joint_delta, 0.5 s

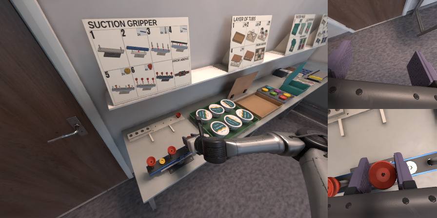R joints 75 67 -85 139 -147 77 80, 466 -273 160, 73 -2 -69, -3 -100 0, 38. L joints 66 122 -39 136 -72 64 0, 293 457 370, 62 -4 -79, -34 -91 -22, 94. Torso joints 329. Base. Head -24 42. Camera 237 -34 635, 68 -30 -67, -41 -91 0

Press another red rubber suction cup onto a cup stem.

R486498495494483492504463 B500500500 E500500
